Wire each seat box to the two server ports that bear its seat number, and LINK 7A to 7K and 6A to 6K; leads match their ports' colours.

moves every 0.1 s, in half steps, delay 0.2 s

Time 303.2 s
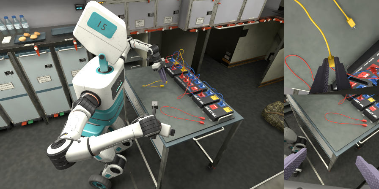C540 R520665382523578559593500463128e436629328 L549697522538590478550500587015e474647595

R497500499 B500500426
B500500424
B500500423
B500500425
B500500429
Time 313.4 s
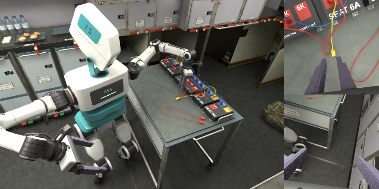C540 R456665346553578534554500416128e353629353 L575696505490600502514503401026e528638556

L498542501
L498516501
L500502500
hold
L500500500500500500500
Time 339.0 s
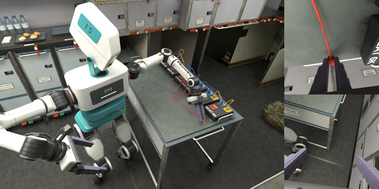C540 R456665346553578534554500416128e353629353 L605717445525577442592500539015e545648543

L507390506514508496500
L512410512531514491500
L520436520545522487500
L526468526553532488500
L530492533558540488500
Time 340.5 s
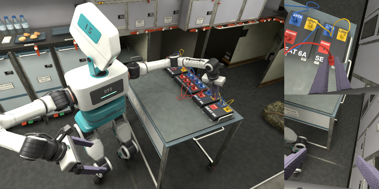C540 R456665346553578534554500416128e353629353 L625686467538592506567477429015e559649521

L516552517548522466500
L512562512541516473500e505510496
L507558506523510483500
L501546502
L498528501500500500500
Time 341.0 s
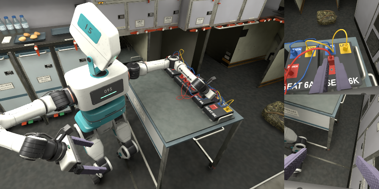C540 R456665346553578534554500416128e353629353 L630698473569567529540498408015e557652524

hold
hold
hold
hold
L501512502
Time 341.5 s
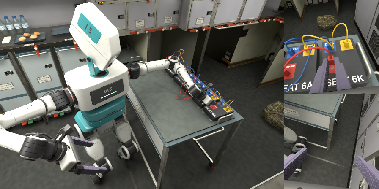C540 R456665346553578534554500416128e353629353 L630704473571564529538500408015e557653524

L500522504501500497500
L500522504
L500518500
L500512500
L500510500
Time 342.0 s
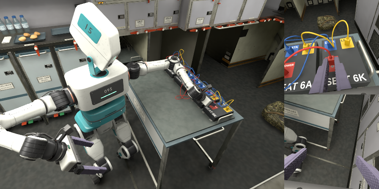C540 R456665346553578534554500416128e353629353 L630708474572563530538500408015e557654524

L498514501501500502500
L499522498500500504500
L498534501501500508500
L496544502502500510500
L494556502501500513500
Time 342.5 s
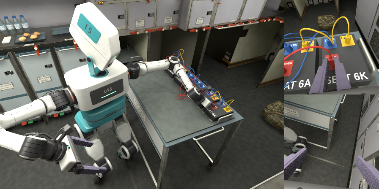C540 R455665346553578534554500416128e353629353 L630711474572563530539501408015e558655523

L494558502500500515500
L494558502501502517500
L494556502
L496540502498502512500
L498520501499502507500
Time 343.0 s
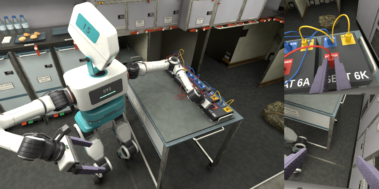C540 R454665346553577534554500416128e353629353 L630712474571562532540501408015e558656522

L500506500498502505500
L501496497498502501500
L501496497498502501500
L501500497
L499502498
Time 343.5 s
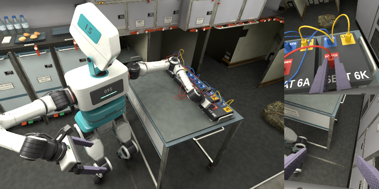C540 R456665346553578534554500416128e353629353 L630712474571563531539501408015e558656523

hold
hold
L499502498501500502530
hold
hold
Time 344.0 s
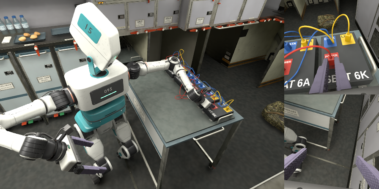C540 R456665346553578534554500416128e353629353 L630712474572563530539500408015e558655523

hold
hold
hold
hold
hold
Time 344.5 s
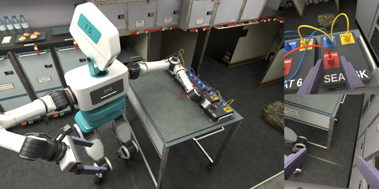C540 R456665346553578534554500416128e353629353 L630712474571563530539501408045e558655523

L492488497
L474468490
L461440484
L461414484
L464396492497500503500
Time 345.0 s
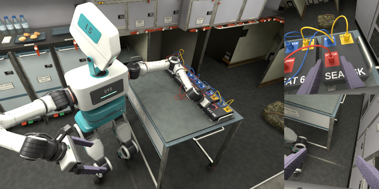C540 R456665346553578534554500416128e353629353 L626707472571563530538501408045e558655523

L464388498497500508500
L451410504495500513500
L429456507492500521500
L422490510491498524500
L430500509493498523500
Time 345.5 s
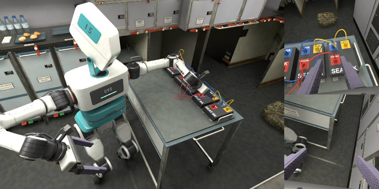C540 R456665346553578534554500416128e353629353 L613682471566570527538500407045e557650525

L443502505494500520500
Re502500499 L456504504494500516500e494488511
L469502503497498512500e493488509
L481500502497498508500e497492503
L491502500498500505500e499498503
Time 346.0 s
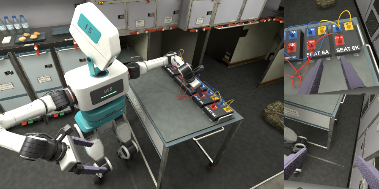C540 R456665346553578534554500416128e353629353 L597682472553582522538500407045e555648529

Le498498501
hold
hold
hold
hold
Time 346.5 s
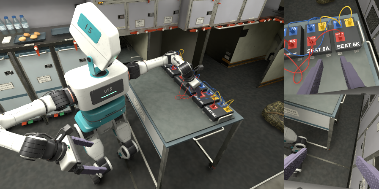C540 R456665346553578534554500416128e353629353 L595682473550584521538500408045e554647530

hold
hold
hold
hold
hold
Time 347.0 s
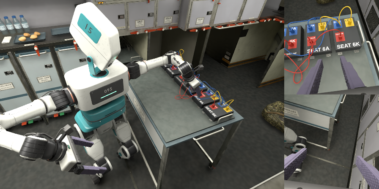C540 R456665346553578534554500416128e353629353 L595682473550584521538500408045e554647530

hold
hold
hold
hold
hold
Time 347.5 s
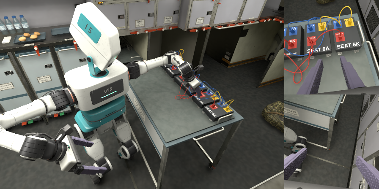C540 R456665346553578534554500416128e353629353 L595682473550584521538500408045e554647530

done
